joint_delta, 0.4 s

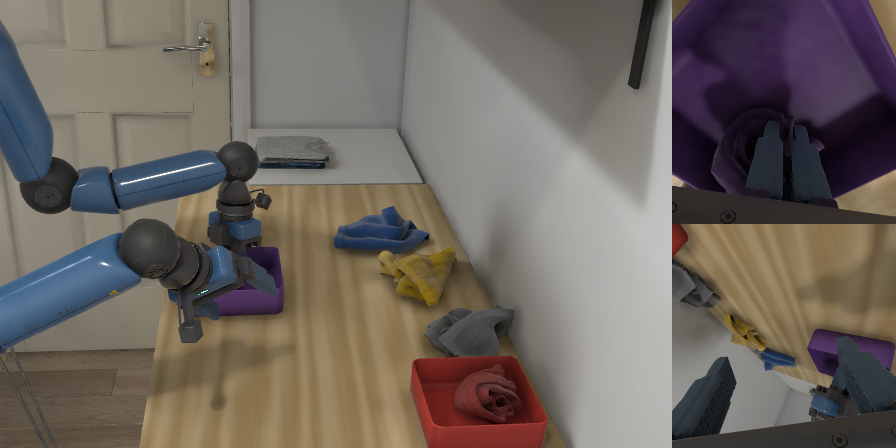R joints -8 -6 119 30 -75 -80, 497 -48 952, 50 56 -66, -85 16 -51, 89. L joints 7 10 91 6 -105 -144, 482 241 823, -5 -10 -99, 67 -74 4, 10. Torso joints 707. Base. Camera 501 -1135 1590, 11 90 -43, 99 -11 3

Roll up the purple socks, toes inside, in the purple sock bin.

L521452629553552511497 B500500500
